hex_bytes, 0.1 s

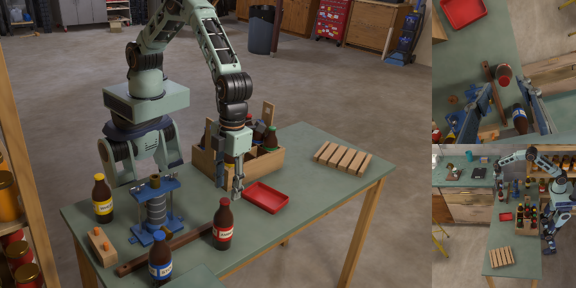R 58 569 782, 1 100 0, 61 -1 -79, 58. Base. Camera 779, 2 49 87, 100 -5 0

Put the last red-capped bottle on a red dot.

7ED7FD853800800800950800800800
